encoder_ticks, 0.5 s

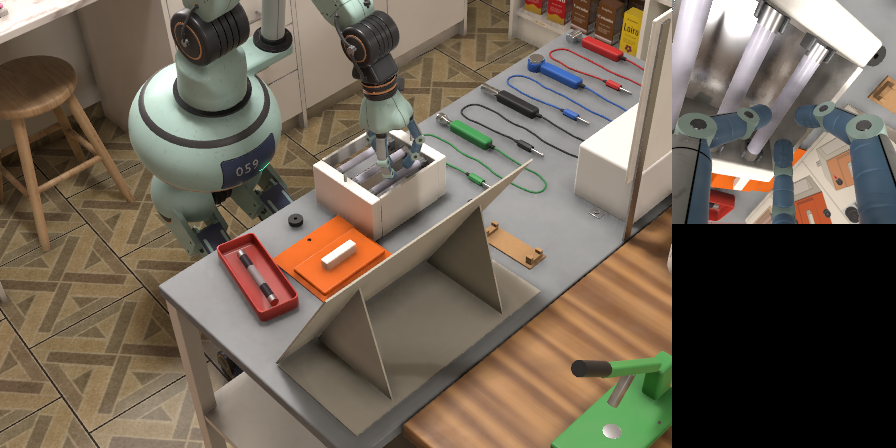R joints -4 7 113 0 38 4, 445 34 105, 18 3 -98, 98 -1 18, 27, tips 0 -20 145, 16 10 145, -22 12 145. Torso joints 144. Base. Camera 1427 -917 1218, -57 47 -67, 68 73 -7
2003,2126,3335,2048,2482,2095,27,0,-20,145,16,10,145,-22,12,145,144,0,0,2048

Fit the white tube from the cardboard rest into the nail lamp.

1992,2123,3337,2012,2484,2137,19,0,-18,146,14,8,147,-15,9,147,144,0,0,2048
